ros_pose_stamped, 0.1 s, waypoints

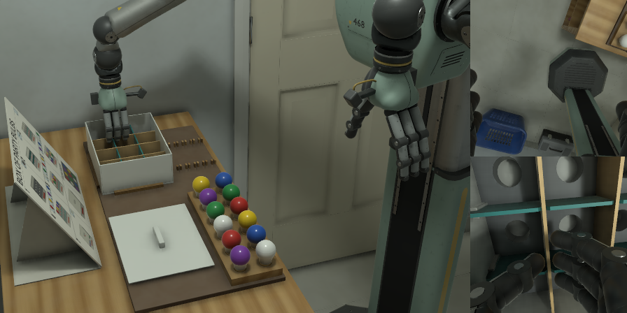R 495 -614 82, 3 11 -99, 24 96 11, 7, tips 0 -13 144, 23 11 146, 0 12 147, -23 12 146. L 396 295 447, 0 0 -100, 0 -100 0, 126, tips 0 76 145, 23 -74 147, 0 -74 147, -23 -74 147. Base. Camera 1145 987 1014, -47 -72 -51, -84 55 0
right_pose: {position: {x: 0.4951, y: -0.6136, z: 0.0816}, orientation: {x: 0.122, y: 0.991, z: 0.054, w: 0.009}}
right_gripper: {position: 0.0069}
right_thumb: {thumb_x: 0.0000, thumb_y: -0.0129, thumb_z: 0.1444}
right_index: {index_x: 0.0230, index_y: 0.0111, index_z: 0.1462}
right_middle: {middle_x: 0.0000, middle_y: 0.0117, middle_z: 0.1466}
right_ring: {ring_x: -0.0230, ring_y: 0.0119, ring_z: 0.1462}
left_pose: {position: {x: 0.3958, y: 0.2947, z: 0.4468}, orientation: {x: -1.000, y: -0.001, z: 0.002, w: 0.002}}
left_gripper: {position: 0.1261}
left_thumb: {thumb_x: 0.0000, thumb_y: 0.0757, thumb_z: 0.1449}
left_index: {index_x: 0.0230, index_y: -0.0740, index_z: 0.1466}
left_middle: {middle_x: 0.0000, middle_y: -0.0740, middle_z: 0.1466}
left_ring: {ring_x: -0.0230, ring_y: -0.0740, ring_z: 0.1466}
base: {forward: 0.0000, left: 0.0000, turn_left: 0.000}

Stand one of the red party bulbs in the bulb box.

right_pose: {position: {x: 0.4939, y: -0.6081, z: 0.1067}, orientation: {x: 0.129, y: 0.990, z: 0.055, w: 0.010}}
right_gripper: {position: 0.0130}
right_thumb: {thumb_x: 0.0000, thumb_y: -0.0175, thumb_z: 0.1449}
right_index: {index_x: 0.0230, index_y: 0.0156, index_z: 0.1467}
right_middle: {middle_x: 0.0000, middle_y: 0.0157, middle_z: 0.1466}
right_ring: {ring_x: -0.0230, ring_y: 0.0159, ring_z: 0.1466}
left_pose: {position: {x: 0.3956, y: 0.2948, z: 0.4468}, orientation: {x: -1.000, y: -0.001, z: 0.001, w: 0.000}}
